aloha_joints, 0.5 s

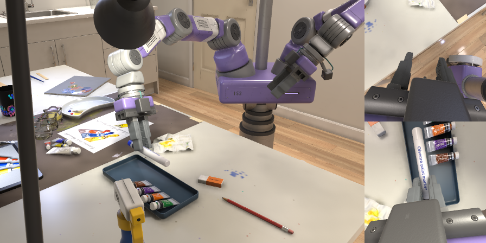R joints 32 60 16 38 -9 56 -77, 664 -422 79, 45 21 -87, 70 -68 20, 16. L joints 22 47 50 100 -20 41 -60, 470 -52 160, 0 -67 -74, -100 0 0, 45. Torso joints 116. Camera 1417 -285 489, -91 -4 -41, -4 100 -2
[0.379, 0.819, 0.871, 1.742, -0.350, 0.711, -1.049, 0.48, 0.554, 1.050, 0.281, 0.665, -0.153, 0.972, -1.347, 0.18, 0.116]

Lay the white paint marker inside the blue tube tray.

[0.377, 0.822, 0.870, 1.737, -0.350, 0.715, -1.050, 0.48, 0.558, 1.100, 0.279, 0.623, -0.153, 0.961, -1.356, 0.12, 0.116]
